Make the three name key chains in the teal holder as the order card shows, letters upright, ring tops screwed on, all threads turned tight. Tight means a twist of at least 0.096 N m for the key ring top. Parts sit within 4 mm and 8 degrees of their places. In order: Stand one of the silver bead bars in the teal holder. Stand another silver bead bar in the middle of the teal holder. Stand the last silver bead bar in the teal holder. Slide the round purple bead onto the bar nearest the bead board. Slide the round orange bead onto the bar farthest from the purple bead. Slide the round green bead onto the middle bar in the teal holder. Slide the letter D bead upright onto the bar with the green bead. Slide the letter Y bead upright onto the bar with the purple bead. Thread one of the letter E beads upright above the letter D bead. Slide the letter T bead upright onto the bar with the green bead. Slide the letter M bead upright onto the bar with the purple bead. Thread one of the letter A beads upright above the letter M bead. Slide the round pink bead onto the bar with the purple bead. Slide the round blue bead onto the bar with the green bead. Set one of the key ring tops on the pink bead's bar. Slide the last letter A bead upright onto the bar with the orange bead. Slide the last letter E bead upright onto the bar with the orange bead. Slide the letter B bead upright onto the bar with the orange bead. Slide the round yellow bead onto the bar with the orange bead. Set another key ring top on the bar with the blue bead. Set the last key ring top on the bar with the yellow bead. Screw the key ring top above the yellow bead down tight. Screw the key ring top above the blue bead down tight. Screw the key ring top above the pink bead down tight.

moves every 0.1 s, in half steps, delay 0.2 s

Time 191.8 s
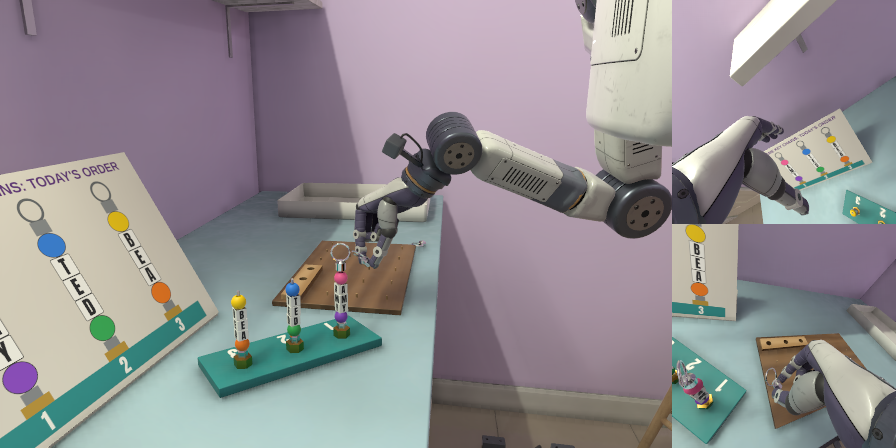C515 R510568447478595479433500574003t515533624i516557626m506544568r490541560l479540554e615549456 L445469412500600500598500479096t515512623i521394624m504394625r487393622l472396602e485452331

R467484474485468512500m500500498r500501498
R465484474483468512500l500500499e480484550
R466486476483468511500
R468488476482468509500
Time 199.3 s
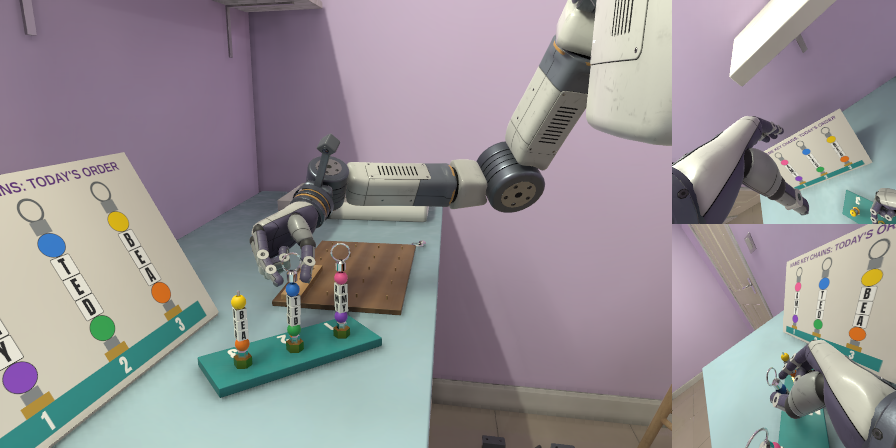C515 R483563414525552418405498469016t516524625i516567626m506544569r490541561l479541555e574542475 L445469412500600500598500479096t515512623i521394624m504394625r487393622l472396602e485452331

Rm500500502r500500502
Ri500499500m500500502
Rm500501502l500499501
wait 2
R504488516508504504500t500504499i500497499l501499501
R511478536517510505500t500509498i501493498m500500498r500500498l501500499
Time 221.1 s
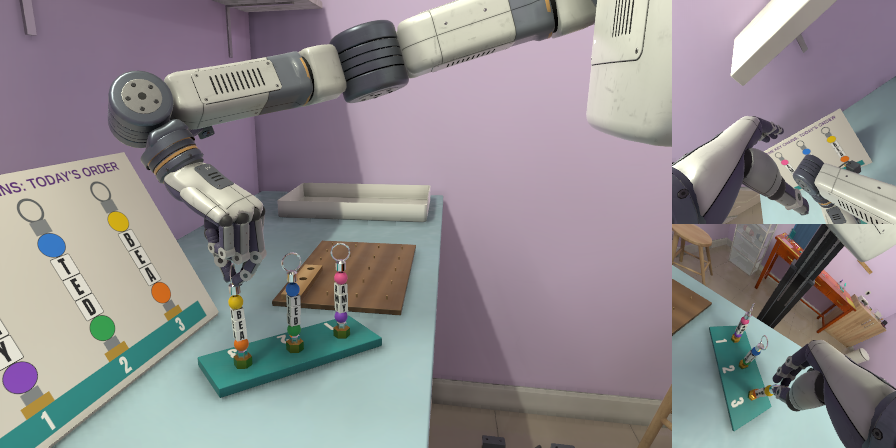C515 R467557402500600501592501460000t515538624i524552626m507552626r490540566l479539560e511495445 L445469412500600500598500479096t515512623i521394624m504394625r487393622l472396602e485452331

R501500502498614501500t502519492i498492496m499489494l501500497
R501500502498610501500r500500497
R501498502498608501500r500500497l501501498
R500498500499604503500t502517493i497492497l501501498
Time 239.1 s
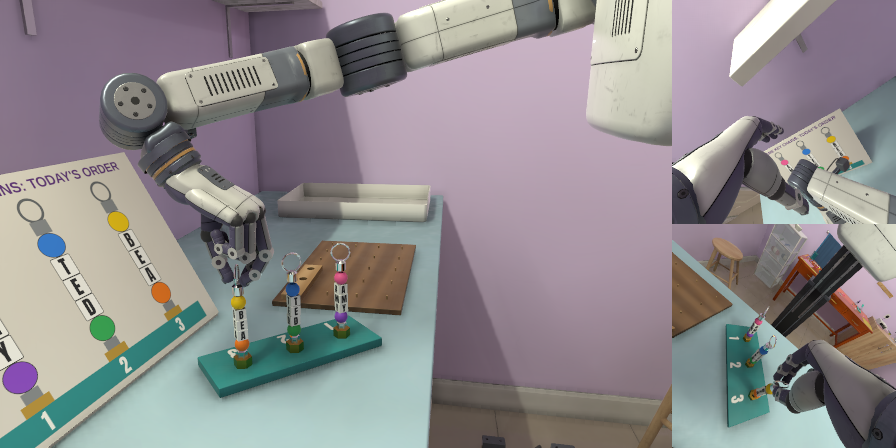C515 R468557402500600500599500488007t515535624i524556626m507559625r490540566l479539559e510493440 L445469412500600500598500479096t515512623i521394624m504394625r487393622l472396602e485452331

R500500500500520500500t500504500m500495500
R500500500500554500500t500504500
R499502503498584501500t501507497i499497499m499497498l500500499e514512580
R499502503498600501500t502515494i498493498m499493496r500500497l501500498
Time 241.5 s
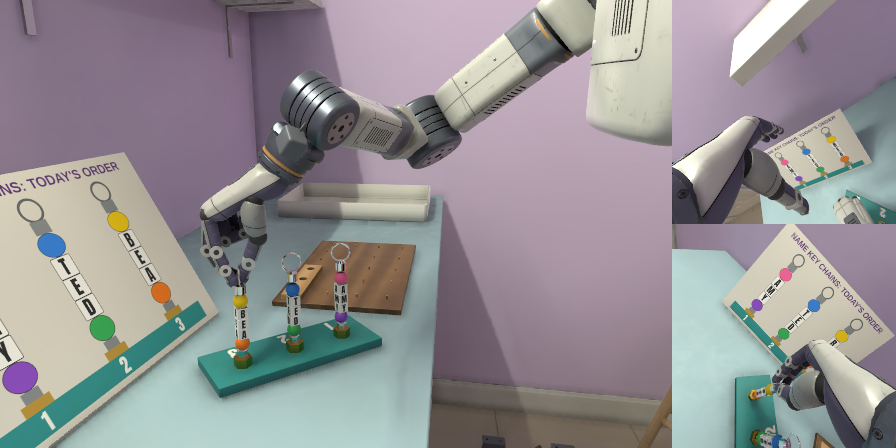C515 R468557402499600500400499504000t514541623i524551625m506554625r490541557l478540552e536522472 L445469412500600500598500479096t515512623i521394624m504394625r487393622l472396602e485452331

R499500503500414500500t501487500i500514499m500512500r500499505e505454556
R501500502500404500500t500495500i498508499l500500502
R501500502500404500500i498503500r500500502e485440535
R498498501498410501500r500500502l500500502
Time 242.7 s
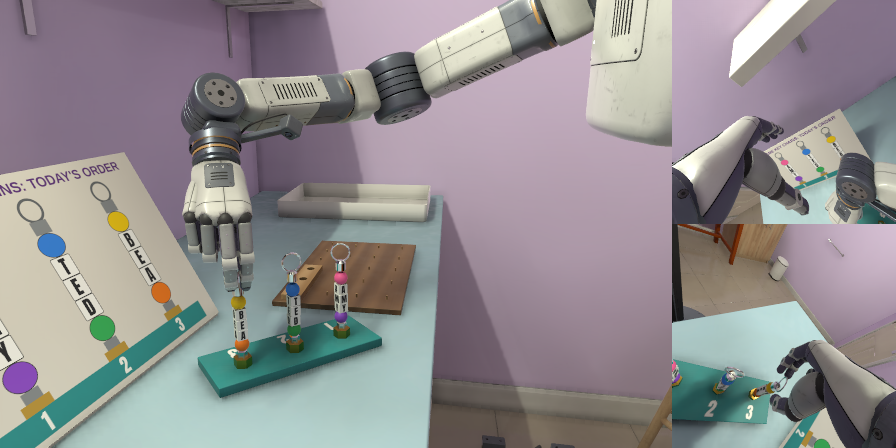C515 R467558402499600500533500405030t515524624i523569625m506569625r490540566l479539559e524504472 L445469412500600500598500479096t515512623i521394624m504394625r487393622l472396602e485452331

R502500499502396499500t500504500i500497500m500497500e456462397
R502500499502412499500t500504500
R501498502504430499500t500501500i500499500m500499500e480466433
R499500503504452501500t501507498i500496499m500496499r500501499l500500499
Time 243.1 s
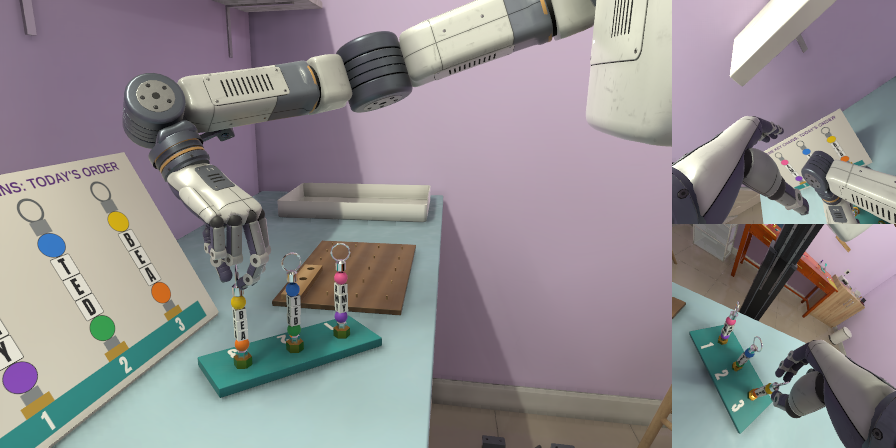C515 R468557402499600499590500456018t515530624i524562625m506562625r490540566l479539560e513498451 L445469412500600500598500479096t515512623i521394624m504394625r487393622l472396602e485452331

R499500503503470501500t500504500i500495500m500495500r500500501l500499500
R501502502500484500500r500500501
Rt499501501i500496500m500496500
Rt500503500i500495500m500496500
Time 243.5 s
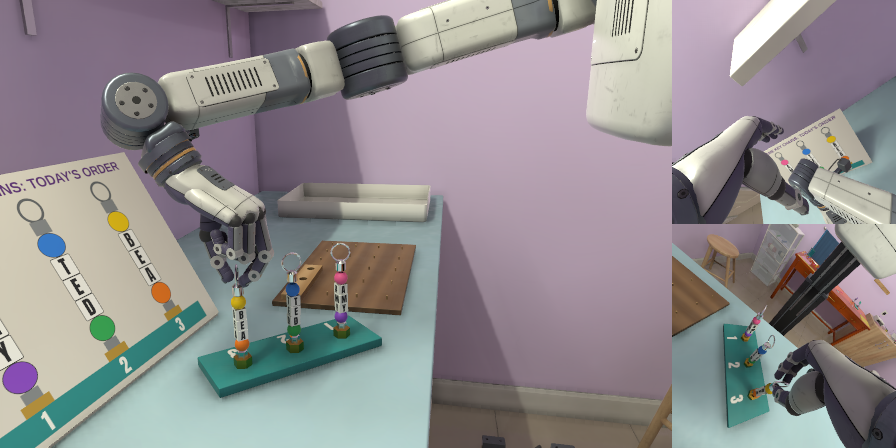C515 R468557402500600500599500485009t516535623i524559625m506559625r490540565l479539559e510494441 L445469412500600500598500479096t515512623i521394624m504394625r487393622l472396602e485452331

R499500498502504499500t500504500i500495500m500496500
R499500498500532500500t500504500i500495500m500496500l500501500
R500500500500564500500t500504500i500497500m500496500e510510558
R499500504500590500500t500502500i500499500m501500500
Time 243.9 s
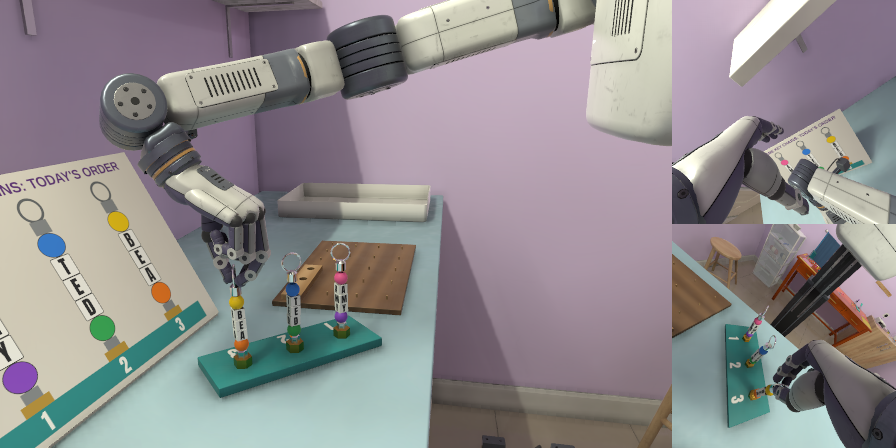C515 R468557402500600500599500484000t515538624i524553625m506554625r490540566l479539560e510493440 L445469412500600500598500479096t515512623i521394624m504394625r487393622l472396602e485452331

R499500504500606500500t501508497i499497498m500496497r500500499l500500499
R501500502498612501500t502515494i498493497m499492495r500500497l500500497e547526617
R501500502499612503500t503519492i497491496m499489494l501500497
R501500502498612501500m499491496r500500497
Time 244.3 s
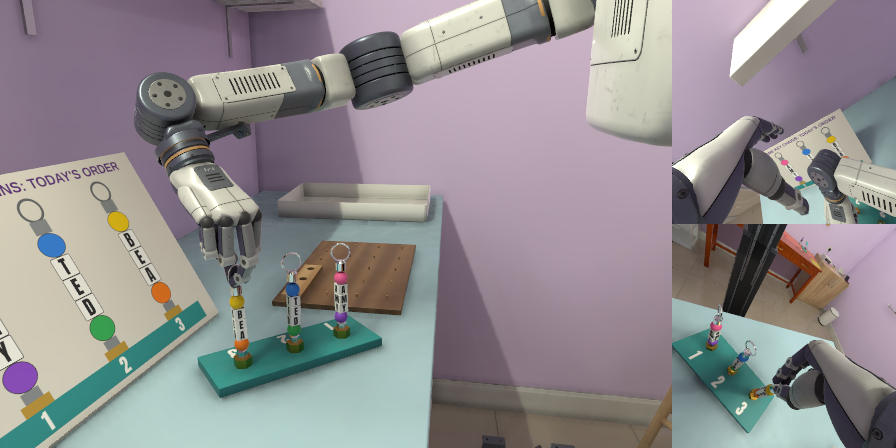C515 R467558402500600501567501426000t515541624i523550625m507553625r490540566l479539559e514498456 L445469412500600500598500479096t515512623i521394624m504394625r487393622l472396602e485452331

R500498500498608501500t503517493r500500497l501501498e555506588
R500498500498602501500r500500497l500500498
R500498500497594503500r500500497l500500498e541502555
R502498499499588503500r500500497l500500498e544532533
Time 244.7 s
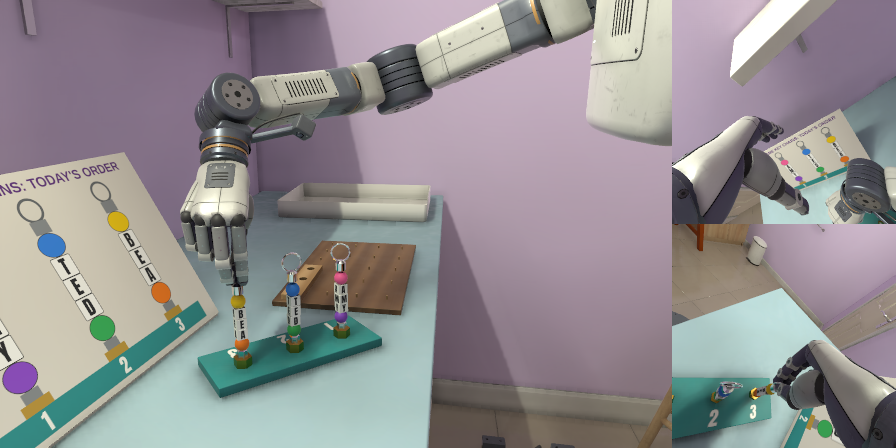C515 R467558402500600501493501400000t514543623i522550625m506551624r490540562l479540556e525501477 L445469412500600500598500479096t515512623i521394624m504394625r487393622l472396602e485452331

R502498499498586501500l500501498e545566507
R502498499498590501500r500501498l500501498e547590483
R500498500501598502500r500501498l500501498e541600460
R498500501503606501500
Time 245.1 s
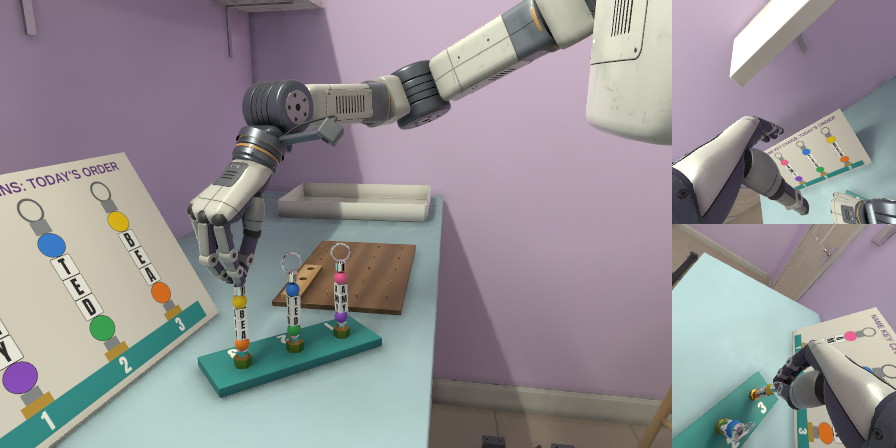C515 R468558402500600500440500420000t514543623i522550625m506551624r491540559l479540553e534507484 L445469412500600500598500479096t515512623i521394624m504394625r487393622l472396602e485452331

R498498501501604502500r499501499
R500498500501596502500t503516493l500501499
R500498500503566501500t501508497i500496498m500496498
R500498500502526499500t500499500i500501500m500501500r501499500l500500501
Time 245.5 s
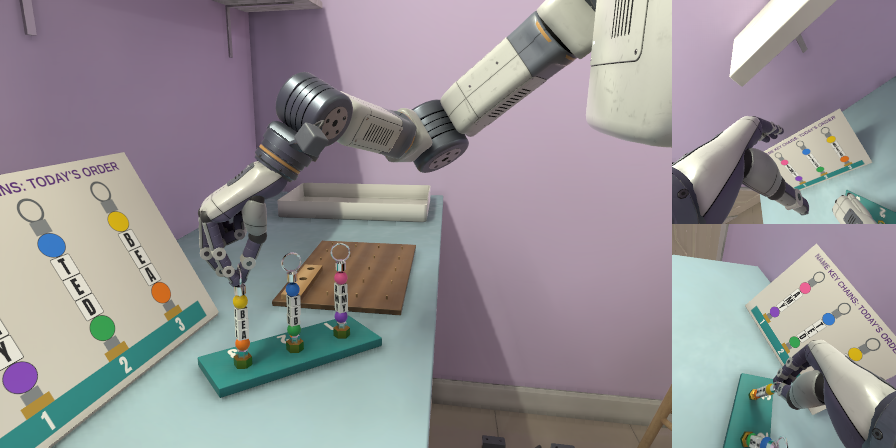C515 R467558402500600499401500489000t514543623i522550625m506551624r490541557l478541552e539524474 L445469412500600500598500479096t515512623i521394624m504394625r487393622l472396602e485452331

R501500502502496499500t500498500i500502500m500502500l500499501
R501500502502482499500t500496500i499504500m500504500
R500500500500464500500t500488500i501513500m500513500r500499502l501499502
R500500500500440500500t501484501i500515500m500518500r499501505l501499504
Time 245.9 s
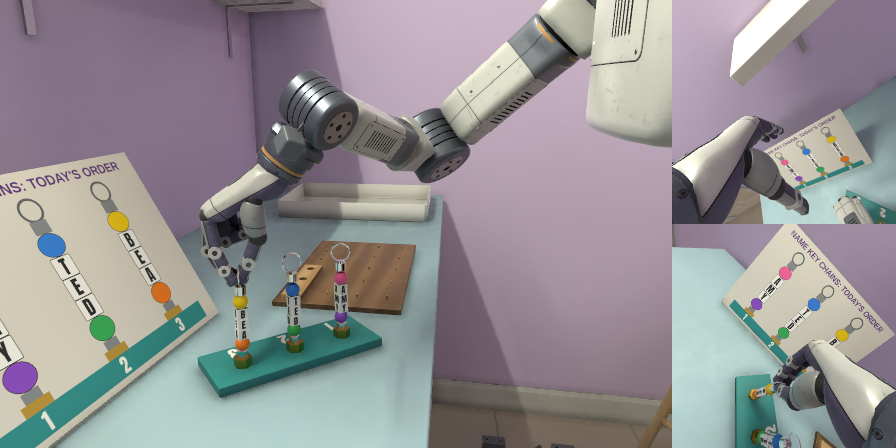C515 R468558402500600500400500505000t514541623i523552625m506553624r491540557l478541552e539527468 L445469412500600500598500479096t515512623i521394624m504394625r487393622l472396602e485452331

R500500500500418500500i501515501m500514501r499501505l500499503
R500500500500404500500t501492501r500499504
R501500502500400500500r500499503l500500502
R500498500497404499500t500498500r500500502l500500503e477446525
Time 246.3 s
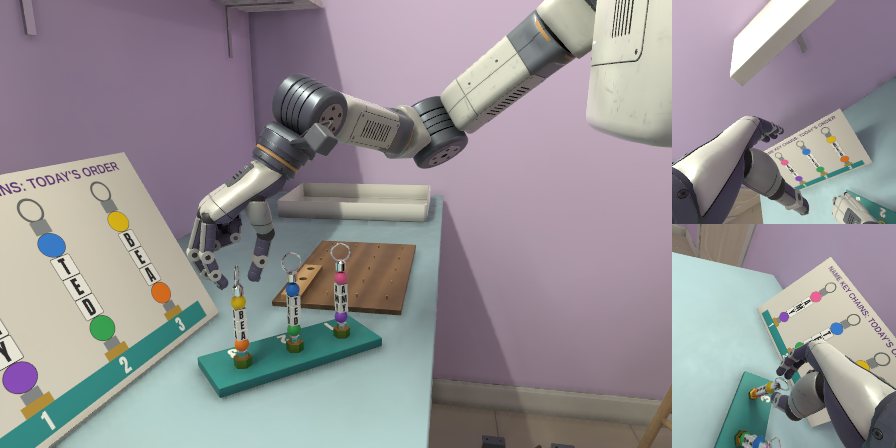C515 R468558402500600501409500458029t515526624i523568625m506570625r490541562l478540555e540523476 L445469412500600500598500479096t515512623i521394624m504394625r487393622l472396602e485452331

R498498501497408499500r500500502l500500502
R498498501498408501500r500500502l500500502
R500500500500406500500r500500502l501500501
R499500498499400498500l501499501
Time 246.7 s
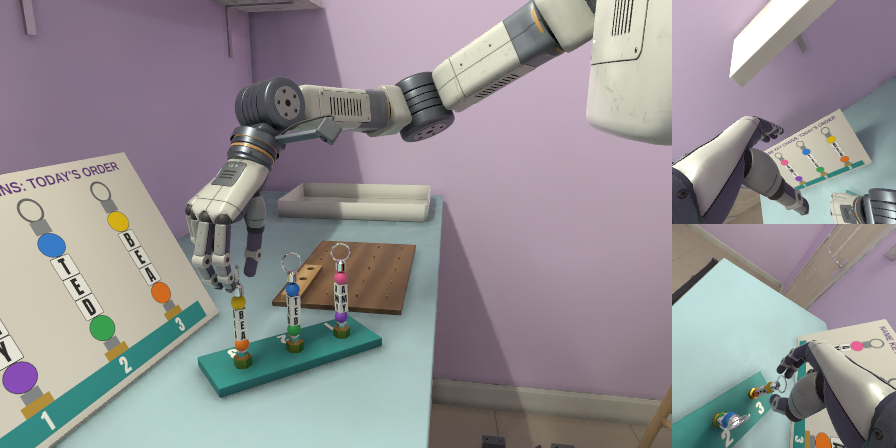C515 R468558403500600501459501409032t515523624i523570626m506571625r490540565l478540558e535512482 L445469412500600500598500479096t515512623i521394624m504394625r487393622l472396602e485452331

R499500498499392498500t500503500i500495500m500496500
R499500498500388500500t500504500i500494500m500495500
R499500498500388500500i500493500m500495500
R500498500502392499500t500504501i500495500m500495500
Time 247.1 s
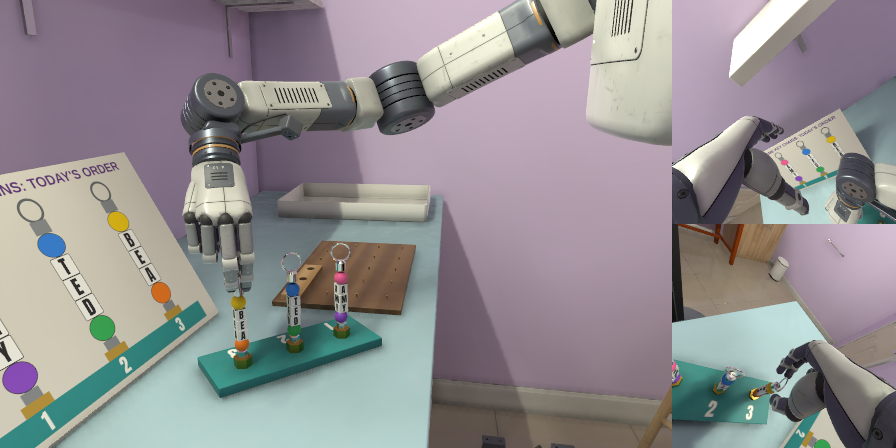C515 R468558402499600500533500406029t515524624i523568626m506569625r490540566l479539559e525508471 L445469412500600500598500479096t515512623i521394624m504394625r487393622l472396602e485452331

R500498500504396499500m500495500
R500500500504410499500t500504500e468460412
R502500499502430499500t500504499i500496499m500498499e476460439
R501500502503452501500t500504500m500497500e483464464
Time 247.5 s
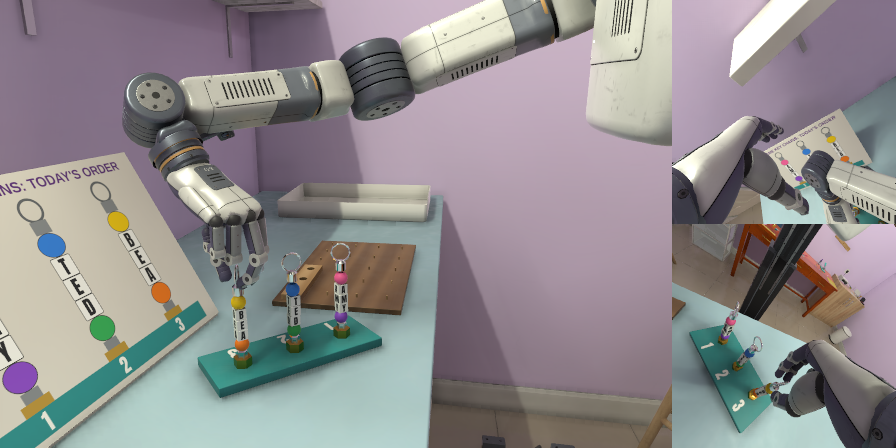C515 R467557402500600499590500456018t515529625i523562626m506562626r490540566l479539559e514501450 L445469412500600500598500479096t515512623i521394624m504394625r487393622l472396602e485452331

R499500503503468501500t500505500i500494500m500495500
R501500502502484499500t500505500
Rt500506500i500495500m500495500
Rt500505500i500494500m500495500
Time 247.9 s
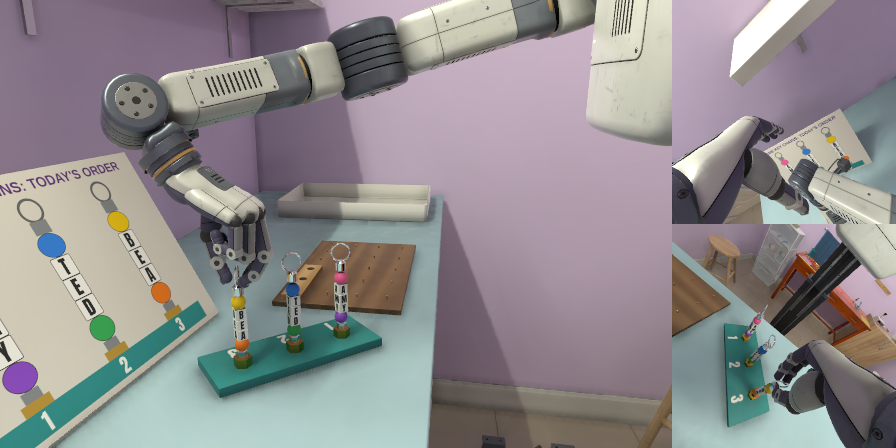C515 R468557402500600500599500487008t515534625i524557626m506558625r490540566l479539559e510494441 L445469412500600500598500479096t515512623i521394624m504394625r487393622l472396602e485452331

Rt500505500m500495500
Rt500504499i500498499m500498499
Rt500509497i499494498m500496498r500501499
R500500500500508500500t501516494i498491497m500492496r500500497l500500498e498494507
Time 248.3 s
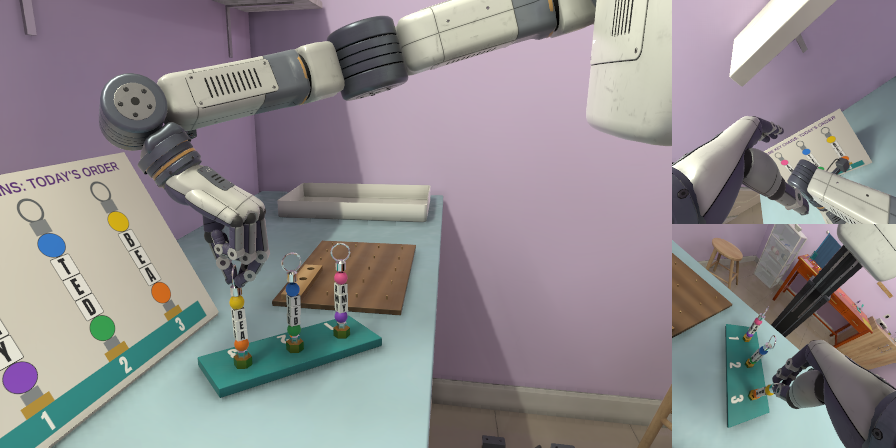C515 R468557402500600500599500488000t516540625i524551626m506553626r490540566l479539559e510494440 L445469412500600500598500479096t515512623i521394624m504394625r487393622l472396602e485452331

R500500500500538500500t502521491i497490496m499490495l501500497
R498500501500572500500i497491496r500500497
R499500503498598501500t503520491r500500497l501501497
R499500504499610503500r500500497e538524616
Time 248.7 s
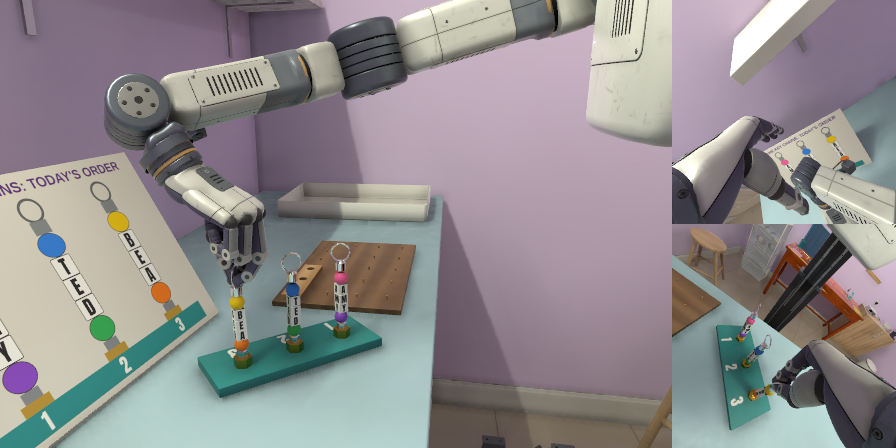C515 R468558402500600501595500470000t514542624i523549625m506551625r490540564l479539557e510494443 L445469412500600500598500479096t515512623i521394624m504394625r487393622l472396602e485452331

R499500504499612503500t503519492i497490495m500490495r500500497l500500498
R499498503498612501500i497489495r500500497l500500498
R500498500498612501500l500500498e558514600
R500498500498608501500r500501498l500501498
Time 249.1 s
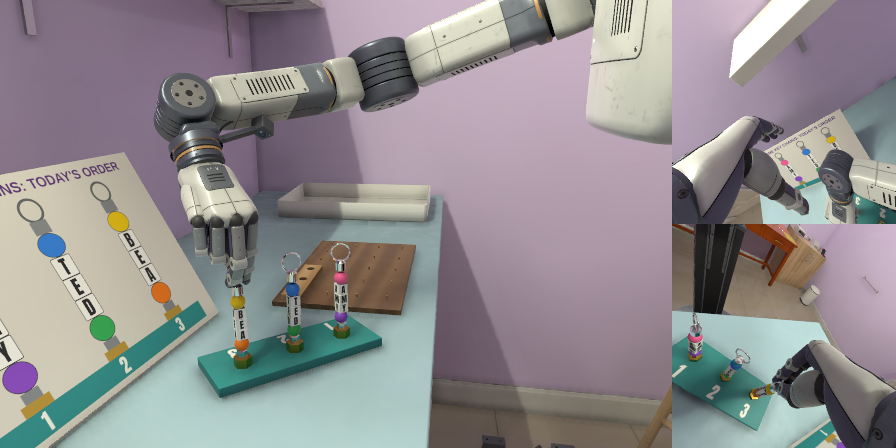C515 R468558402500600501545501411000t514543623i524549625m504551625r491540560l479540554e517499464 L445469412500600500598500479096t515512623i521394624m504394625r487393622l472396602e485452331

R501498502499600503500
R501498502499590503500e540510547
R502498499498588501500r499501499l500501499e543542525
R502498499498590501500e545574501
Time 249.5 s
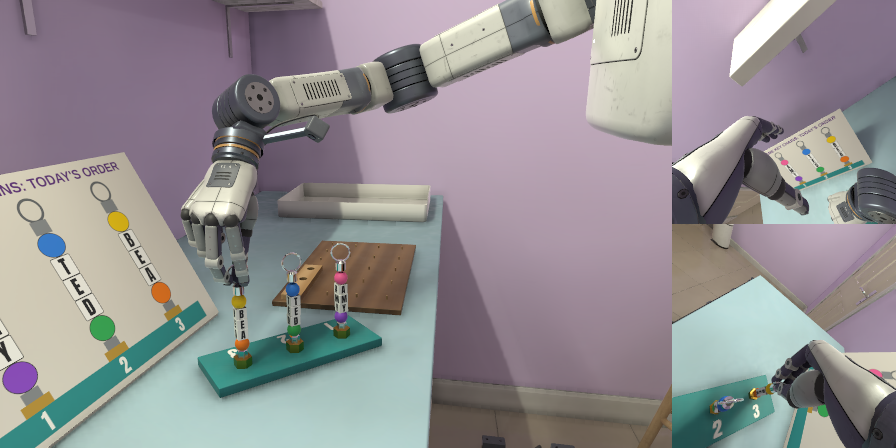C515 R468558402500600501472501404000t514543623i525549625m504551625r491541558l479540552e528500482 L445469412500600500598500479096t515512623i521394624m504394625r487393622l472396602e485452331

R500498500501590502500e546596475
R499500503503600501500t504519492i495489495r500501499e538598452
R499500503502608499500
R500498500503606501500
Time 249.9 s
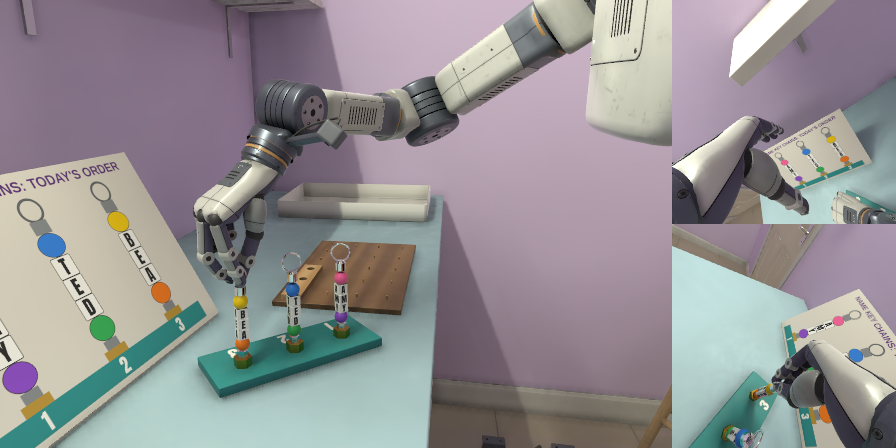C515 R468558402500600500425500434000t514543623i525549625m504551625r490541557l478541551e537514482 L445469412500600500598500479096t515512623i521394624m504394625r487393622l472396602e485452331

R500498500503592501500t504518493i498489496r500501499
R500498500501558502500
hold
R502500499502504499500
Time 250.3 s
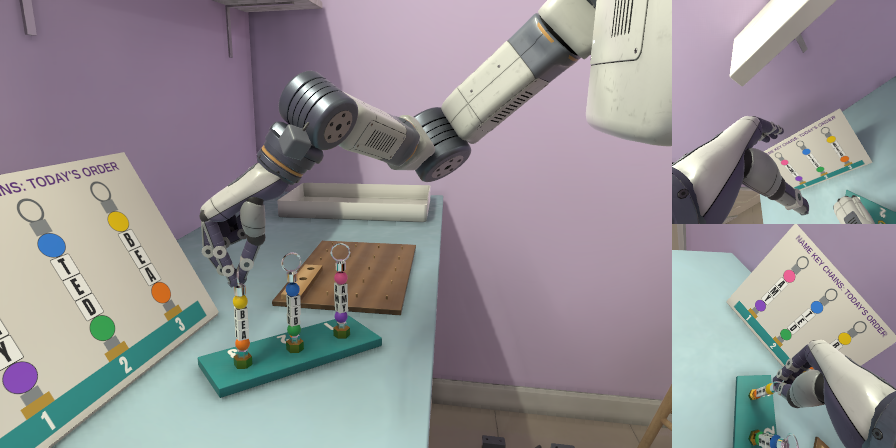C515 R467558402499600499400500507000t514544623i524550626m504551625r490542556l478541551e539527469 L445469412500600500598500479096t515512623i521394624m504394625r487393622l472396602e485452331

R502500499
Rt503516494i497492497m501492496
R500500500501496497500t501506498i499497499m501497499
R500500500499492498500t500499500i500501500m500501500
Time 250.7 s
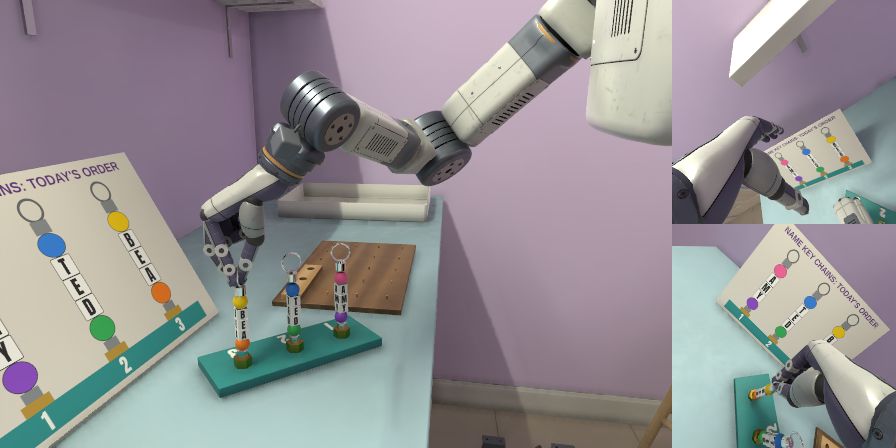C515 R467558402499600500401499512000t514543624i524548625m504551625r490543556l478541551e539528467 L445469412500600500598500479096t515512623i521394624m504394625r487393622l472396602e485452331

R501500502500486500500t500497500i500503501m499503500
R503500501500478500500t500496500i501507502m499505500
R500500500500456500500t501485500i500519501m499516500r500498503l500498502
R498500501500432500500t501482500i500521500m501516500r500498506l500498505
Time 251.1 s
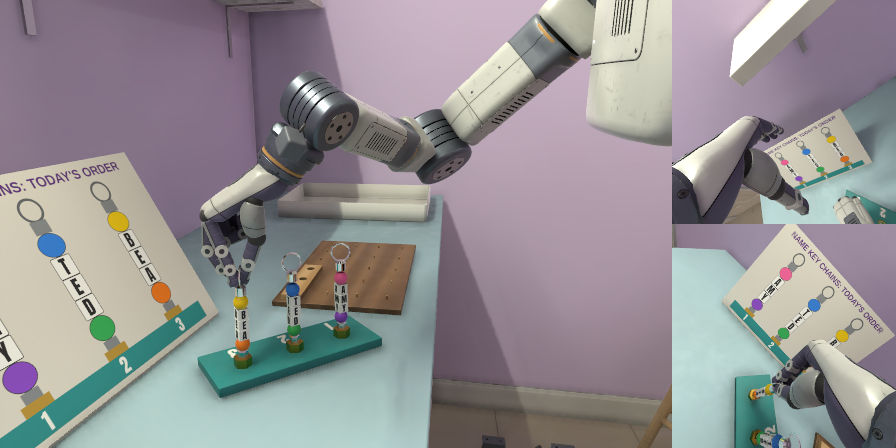C515 R468558402499600500400499504000t514540624i524550626m504553625r490543556l478541551e539528468 L445469412500600500598500479096t515512623i521394624m504394625r487393622l472396602e485452331

R498500501499414498500t501487500r500498506l501498505
R501500502499402498500i499507499m502505500r500500503l500500503
R499498503500400500500r500500502l500500502
R498498501498404501500r500500502l500500502e472442523
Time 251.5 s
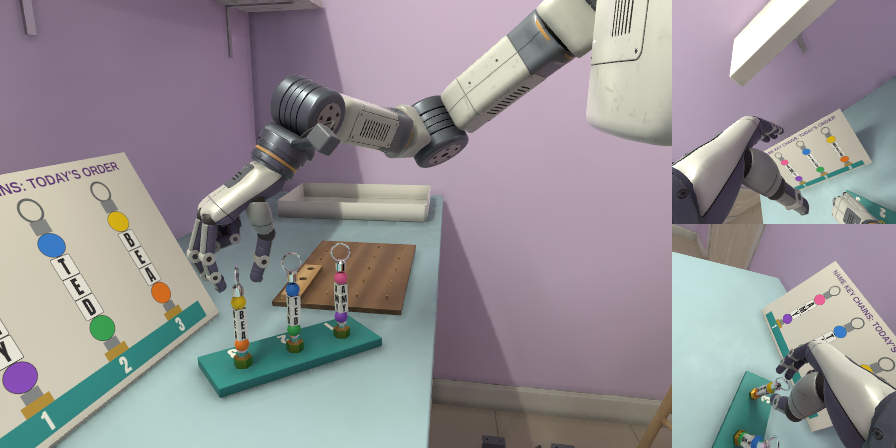C515 R468558402500600501412501453032t515524624i524571626m505570625r490540562l479539556e540522477 L445469412500600500598500479096t515512623i521394624m504394625r487393622l472396602e485452331

R498498501498408501500
R498498501498408501500r500500502l501500502
R499500498499406498500r500500502
R497498499499398498500
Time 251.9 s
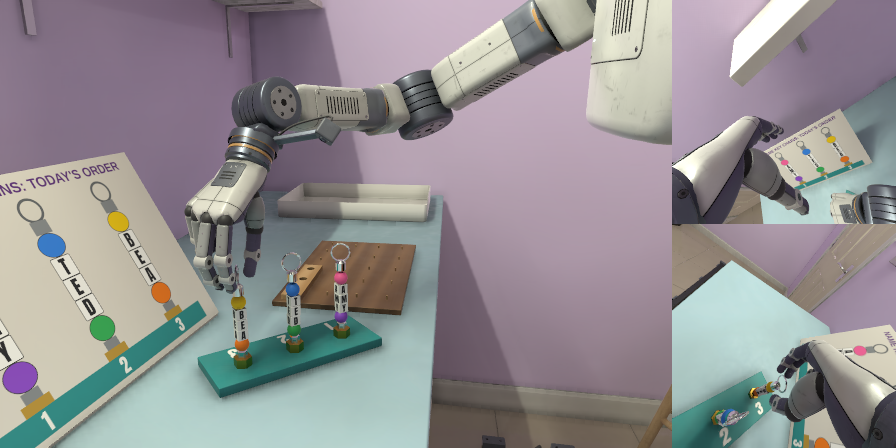C515 R468558403499600501464501407033t515523624i523571626m506571625r490540564l478539558e535511481 L445469412500600500598500479096t515512623i521394624m504394625r487393622l472396602e485452331

R500498500500392500500t500504500i500494500m500495500l500500501
R499498498500388500500
R499500498502388499500t500504500i500494500m500495500
R500500500502392499500t500504500i500495500m500495500
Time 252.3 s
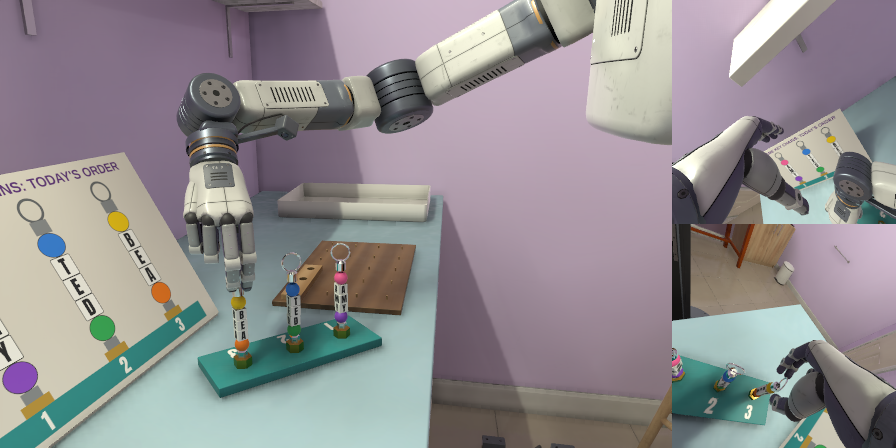C515 R468558402499600500538500408029t515525624i523568626m506568625r490540566l479539559e524507470 L445469412500600500598500479096t515512623i521394624m504394625r487393622l472396602e485452331

R500500500502400499500m500496500
R500500500504416499500t500504500m500497500e471462419
R501500502504436499500t499500500i500498500m500499500e480462444
R500498506503458501500t500508498i500495498m500496498r500500499l500500499e486468473
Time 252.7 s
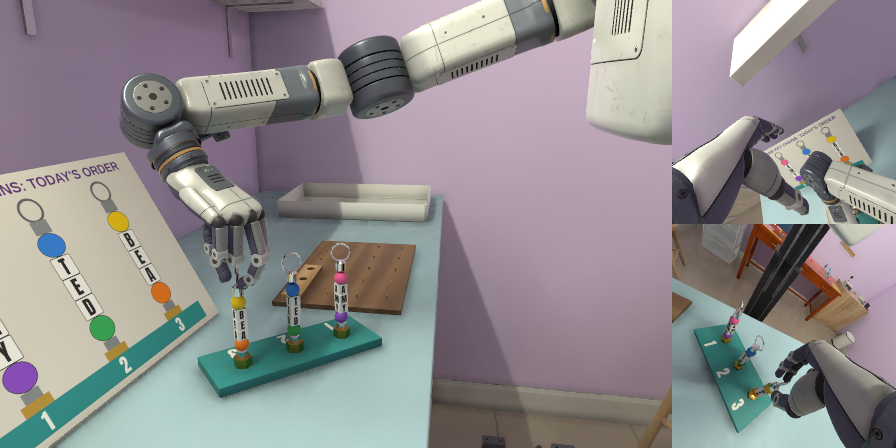C515 R467558402500600499592500460018t516529624i523562626m506562625r490540566l479539560e513500449 L445469412500600500598500479096t515512623i521394624m504394625r487393622l472396602e485452331

R500498506503474501500t500504500i500494500m500495500r500500501l501500500
Rl501500500
Rt500501501i500497500m500497501r500500501l500500501
Rt500503500i500494499m500496500
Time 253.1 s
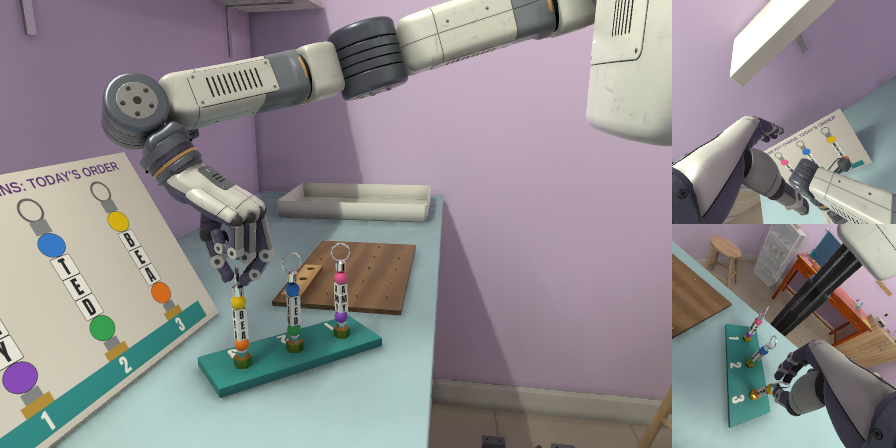C515 R468557403499600500599501488008t515534624i523557625m506558625r490540566l479539559e510494441 L445469412500600500598500479096t515512623i521394624m504394625r487393622l472396602e485452331

R500502500500502500500t500504500i500495500m500495500
Rt500504500i500496500m500495500
Rt500504500
R500500500500502500500t500504500e499492503
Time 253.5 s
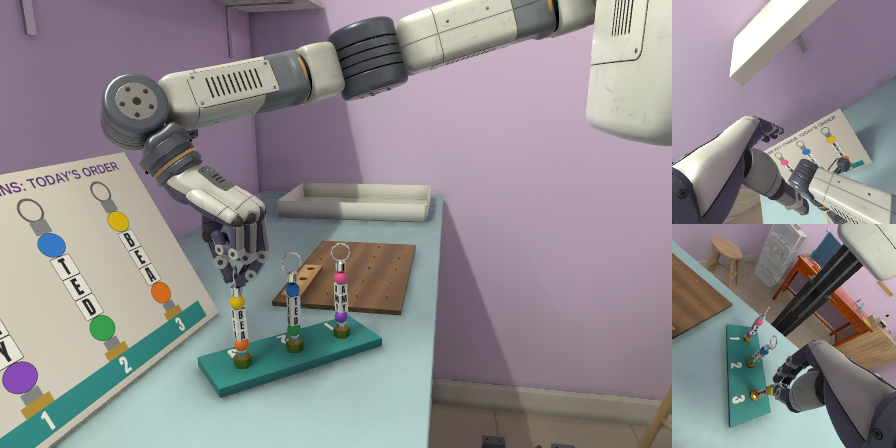C515 R468558403500600500599501487000t515537624i524552626m506553625r490540566l479539560e510494441 L445469412500600500598500479096t515512623i521394624m504394625r487393622l472396602e485452331

R500500500500506500500t500505500
R500500500500516500500t501508497i499496499m500495498r500500499l500500499
R500500500500528500500t502520491i497490496m499489494r500500497l501500497
R500500500500546500500t504529484i496484492m498484490
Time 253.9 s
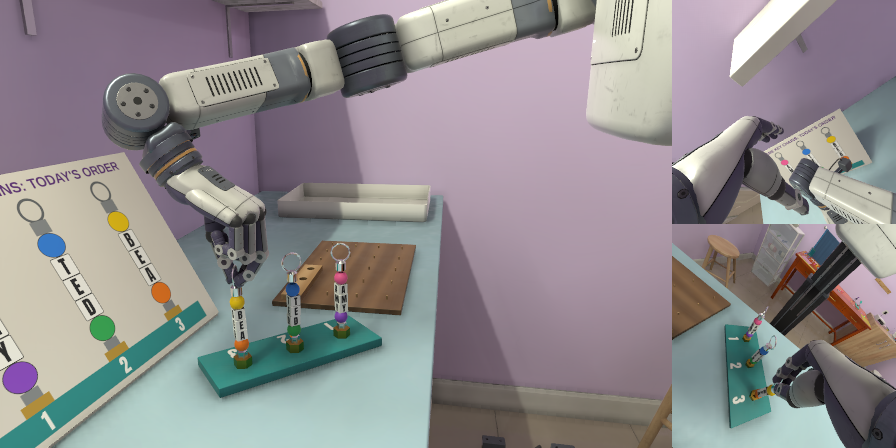C515 R468558403499600501599501484000t515540625i524551625m506552626r490540566l479539560e510493441 L445469412500600500598500479096t515512623i521394624m504394625r487393622l472396602e485452331

R502500499498560501500t504528485i496485492m498484490r500500497l501500497
R501498502498564501500i497484492r500500497l501500497
R501498502498564501500t504527485e521512569
R500498500500554500500r500500497l500500498
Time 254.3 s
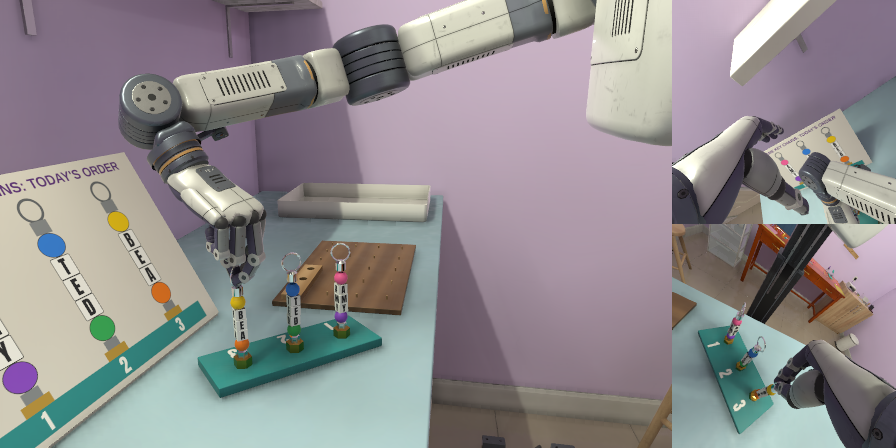C515 R468558403500600500587500450000t515544623i521549625m507550624r490540563l479539557e512496449 L445469412500600500598500479096t515512623i521394624m504394625r487393622l472396602e485452331

R500498500501544502500r500500497l500500498
R498498501501540502500i496484492l500500498
R498498501501540502500r499501497l500501498
R499500503501540502500
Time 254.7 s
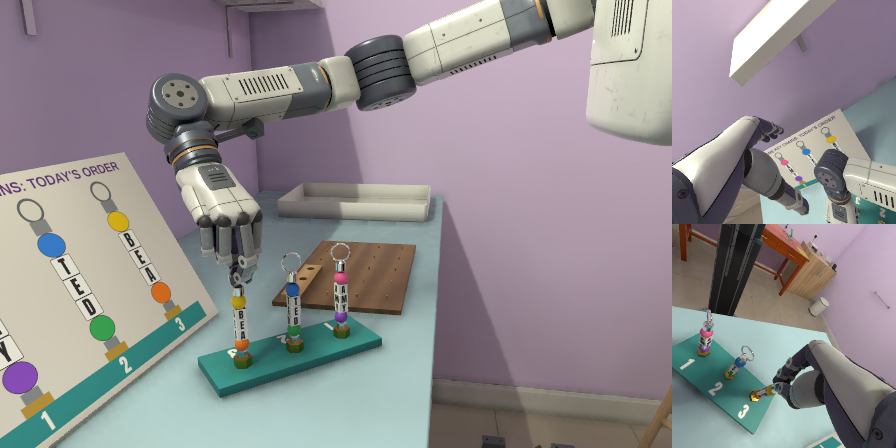C515 R468558402500600500562500422000t514544623i523549625m507550625r491540559l479539554e516498461 L445469412500600500598500479096t515512623i521394624m504394625r487393622l472396602e485452331

R499500503501538502500l500501499
R499500503501538502500i496485493r500501499l500501499
R500500500501540502500e520500537
R499500503501540502500m497484491r500502499l500501499
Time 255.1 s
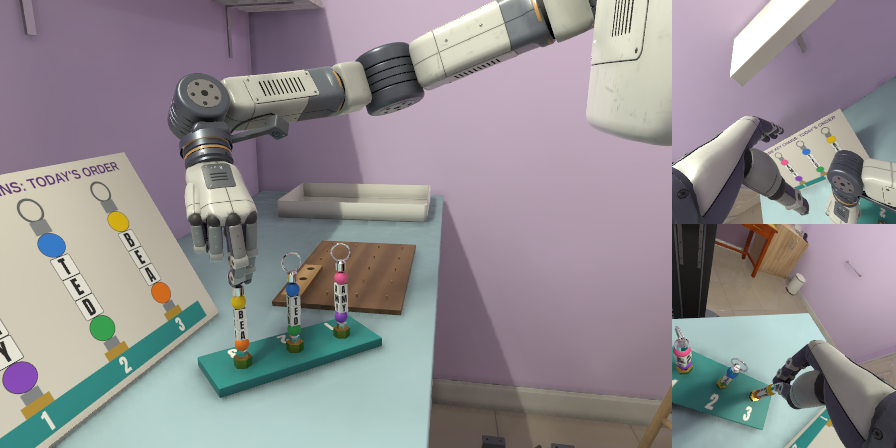C515 R468558402500600500538500407000t514544623i523548625m507551625r490541557l479540552e520501469 L445469412500600500598500479096t515512623i521394624m504394625r487393622l472396602e485452331

R499500503501540502500t506528485
R499500503501540502500
R499500503503540501500
R499500503503540501500
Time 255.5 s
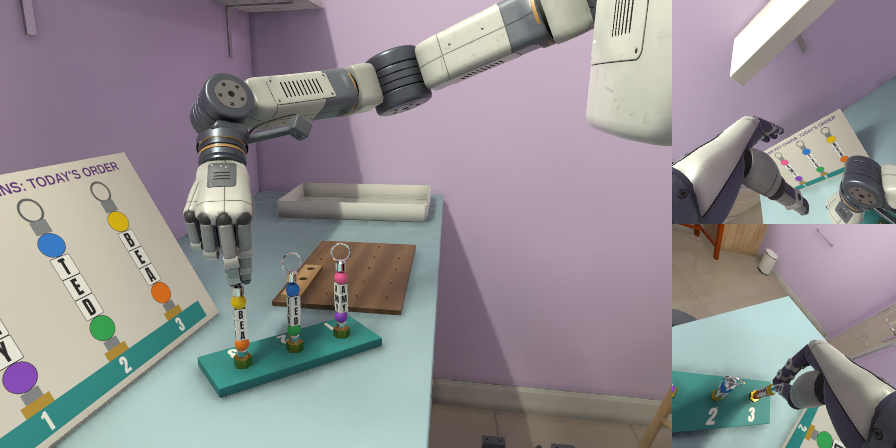C515 R468558402500600499509499400000t513544623i523548625m507552625r490543556l478541551e525501476 L445469412500600500598500479096t515512623i521394624m504394625r487393622l472396602e485452331

R499500503503536501500
R499500503501522502500e505490515
Rt509527486m497481489
R499502503
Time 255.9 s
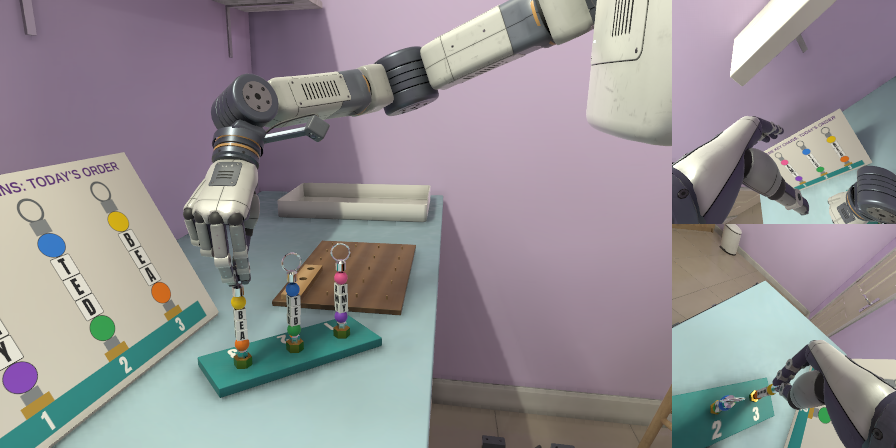C515 R468557402500600499483499401000t511544622i522546624m508553626r490543556l478542551e528501481 L445469412500600500598500479096t515512623i521394624m504394625r487393622l472396602e485452331

hold
hold
R498500505504498501500t508520491i498492496m499486493
R498500505504494501500t503506498i499498499m500496498
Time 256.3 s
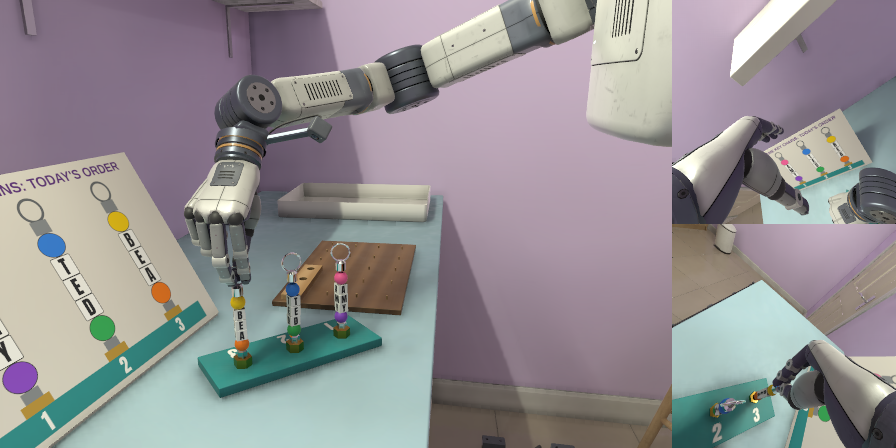C515 R468557402500600498482498402000t510544622i522546624m506553626r490543556l478542551e529501482 L445469412500600500598500479096t515512623i521394624m504394625r487393622l472396602e485452331

R499502503504492501500t499498500i500501500m499501500
R501502502503490501500t498497500i500503500m498503500
R499502503502488499500t500495500i501506500m499506500
R498502501502486499500t503480501i501522501m499517500r500498503l500499501
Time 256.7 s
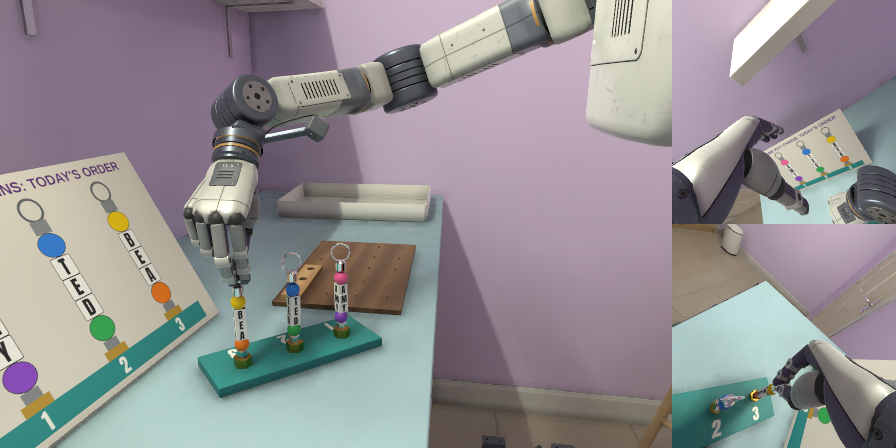C515 R468557402500600500487499401000t510542623i522548624m507554626r490543556l478542551e528501482 L445469412500600500598500479096t515512623i521394624m504394625r487393622l472396602e485452331

R499500498500482500500t505476501i500518501m499520499r500498506l501498505
R500500500500478500500t504483501i500515501m499514499r500499504l500499504
R500500500500476500500t502497500m500503499r500500502l500499503
R500500500500474500500m500498500r500500502l500500502
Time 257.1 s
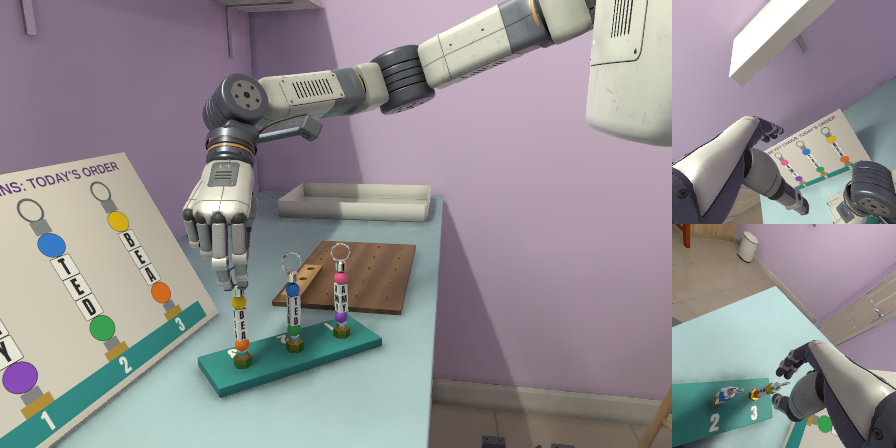C515 R468558402500600500499500400032t514522624i523566625m506572625r490541560l478540554e527501480 L445469412500600500598500479096t515512623i521394624m504394625r487393622l472396602e485452331

R500500500500476500500m500497501
R500500500500480500500r500500502l501500502
Rm500499500r500500502
Rr500500502l500500502
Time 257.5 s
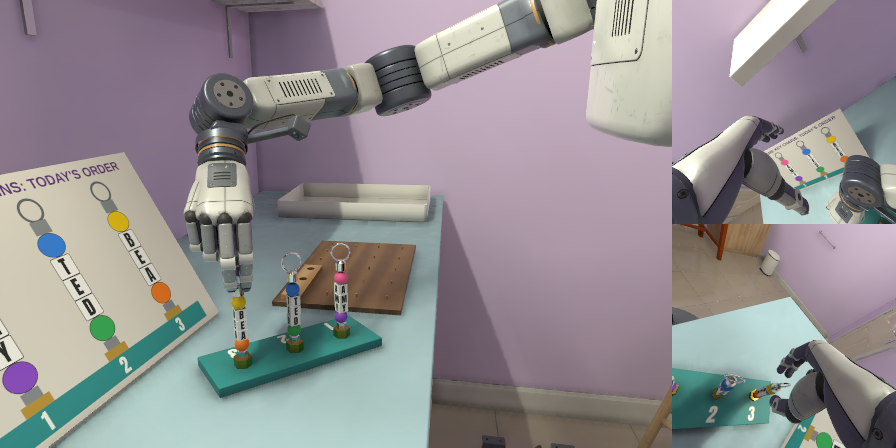C515 R468558402500600500517500401034t515522624i523570626m506572625r490541563l478540556e524501476 L445469412500600500598500479096t515512623i521394624m504394625r487393622l472396602e485452331

Rr500500502l500500502
hold
Rr500499501
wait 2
R511480507502496499500
R524460515502492499500
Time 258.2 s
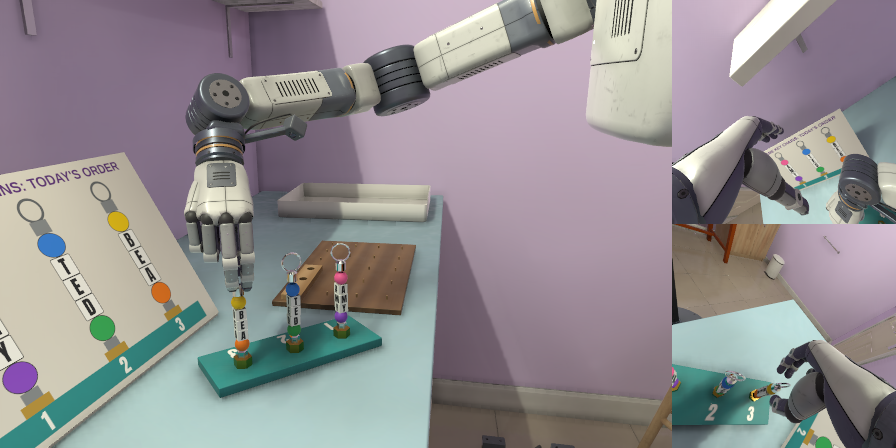C515 R468558402500600500519500402033t515522624i523570626m506571625r490540566l478539559e524501475 L445469412500600500598500479096t515512623i521394624m504394625r487393622l472396602e485452331

R545456530500488500500e521476546
R564462543500484500500
R561476540500484500500
R544490529499488498500
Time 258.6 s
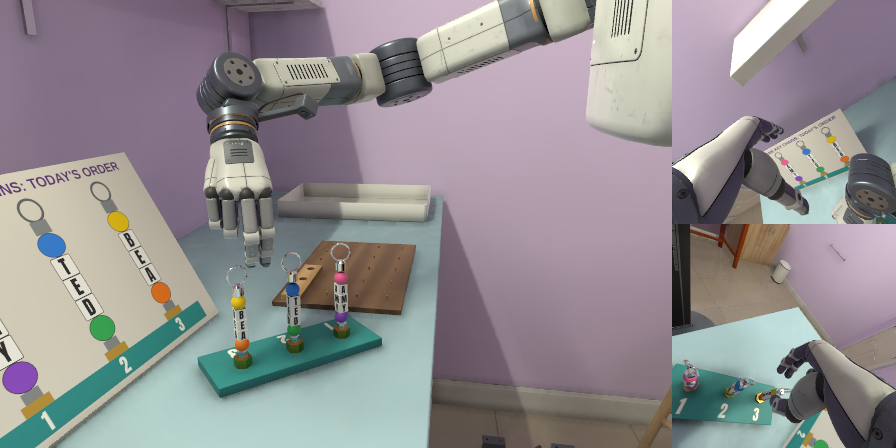C515 R475550407500600500526501403033t515522624i523570626m506571625r490540566l478539559e526498480 L445469412500600500598500479096t515512623i521394624m504394625r487393622l472396602e485452331

R523500515501494497500
hold
hold
hold
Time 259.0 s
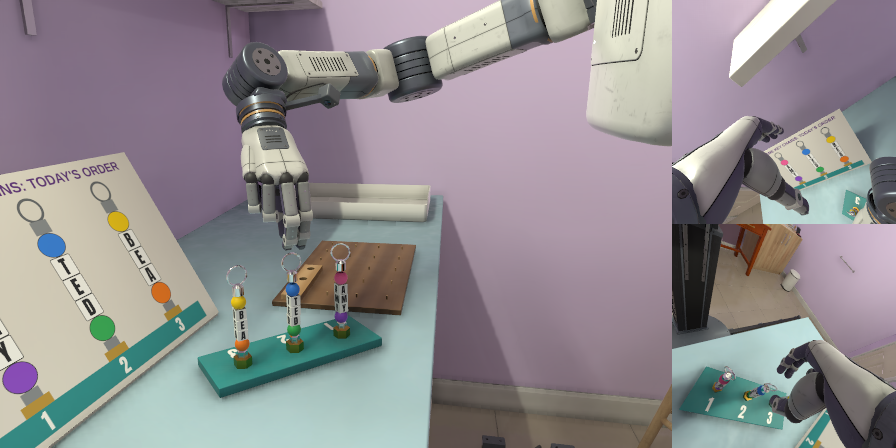C515 R483548412500600501533501406033t515522624i523570626m506571625r490540566l478539559e531497488 L445469412500600500598500479096t515512623i521394624m504394625r487393622l472396602e485452331

hold
R502512499498498501500t500505501i500494500m500495500
R504524499t500510501
R502530499i500494500m500495500
